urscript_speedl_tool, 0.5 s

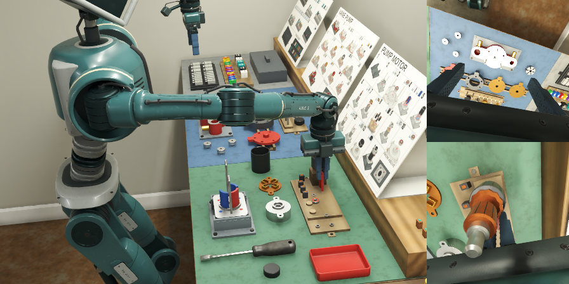R 241 787 1322, 0 100 0, 100 0 8, 8. L -109 543 1815, 0 100 0, -16 0 99, 110. Base. Camera 845, -3 45 89, 100 8 0

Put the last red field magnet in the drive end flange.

speedl(in_tool([-0.001, -0.004, -0.149, 0.00, 0.00, -0.02]), a=5) # right
rq_move(242) # right
speedl(in_tool([0.000, 0.000, 0.000, 0.00, 0.00, 0.00]), a=5) # left
rq_move(0) # left
set_base([0.000, 0.000, 0.000])
